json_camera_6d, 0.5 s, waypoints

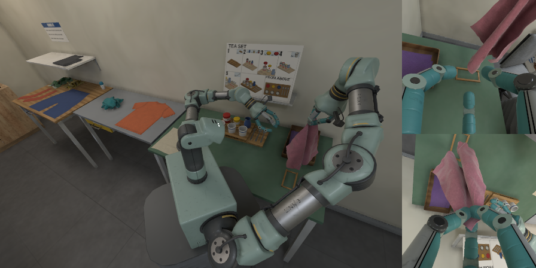R 443 -50 705, 1 51 86, -80 -51 32, 0, tips 0 -4 148, 7 4 148, -5 8 147. L 376 -42 929, 67 72 -18, -22 -3 -98, 41, tips 0 28 147, 24 -14 147, -25 -15 147. Base. Camera 892, -13 -74 -66
{"right": {"position": [0.443, -0.050, 0.705], "rotation": [-0.602, 0.688, -0.405, -0.798, -0.511, 0.318], "gripper": 0.000, "thumb": [0.000, -0.004, 0.148], "index": [0.007, 0.004, 0.148], "middle": [-0.005, 0.008, 0.147]}, "left": {"position": [0.376, -0.042, 0.929], "rotation": [0.709, -0.692, -0.133, -0.218, -0.035, -0.975], "gripper": 0.041, "thumb": [0.000, 0.028, 0.147], "index": [0.024, -0.014, 0.147], "middle": [-0.025, -0.015, 0.147]}, "base": [0.000, 0.000, 0.000]}

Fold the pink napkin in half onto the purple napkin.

{"right": {"position": [0.441, -0.035, 0.695], "rotation": [-0.266, 0.767, -0.584, -0.962, -0.245, 0.116], "gripper": 0.006, "thumb": [0.000, 0.011, 0.140], "index": [-0.011, -0.006, 0.137], "middle": [0.009, -0.005, 0.136]}, "left": {"position": [0.384, -0.035, 0.929], "rotation": [0.794, -0.592, 0.142, -0.024, -0.264, -0.964], "gripper": 0.041, "thumb": [0.000, 0.029, 0.147], "index": [0.025, -0.014, 0.147], "middle": [-0.025, -0.015, 0.147]}, "base": [0.000, 0.000, 0.000]}
